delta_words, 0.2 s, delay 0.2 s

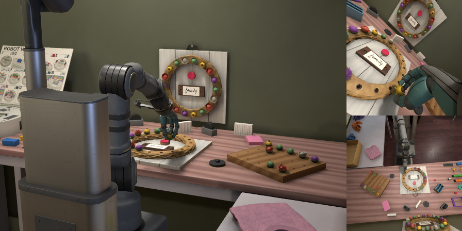R -15 497 1648, 1 100 0, 56 0 83, 21, tips 13 22 104, 20 56 105, 5 55 105. Base. Camera 1381, 0 25 97, 100 0 0

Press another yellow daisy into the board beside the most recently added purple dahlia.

R left 72 down 22 away 16 ccw 6 close 15t501514496i499493498m500493497 B500500500
